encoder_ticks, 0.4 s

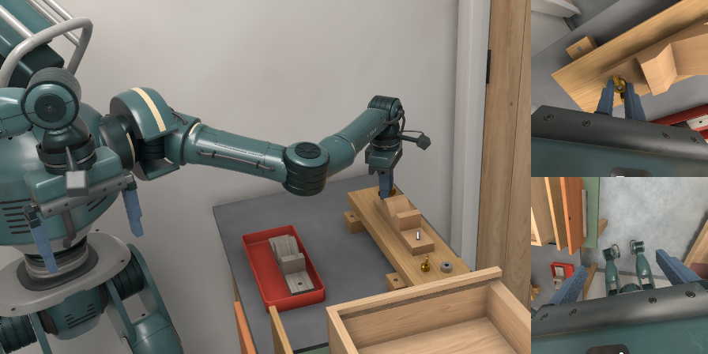R joints 131 15 -100 83 -52 97 -113, 416 -26 427, 0 0 -100, 0 -100 0, 110. L joints 73 34 95 76 104 91 -81, 197 708 113, -1 0 -100, 48 -88 -1, 17. Torso joints 377. Base. Camera 1158 -198 882, -75 46 -47, 56 82 -11
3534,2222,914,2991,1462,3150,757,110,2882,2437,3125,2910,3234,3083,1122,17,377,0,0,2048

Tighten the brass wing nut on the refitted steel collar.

3534,2223,914,2991,1462,3149,757,110,2878,2436,3123,2910,3239,3086,1048,0,377,0,0,2048
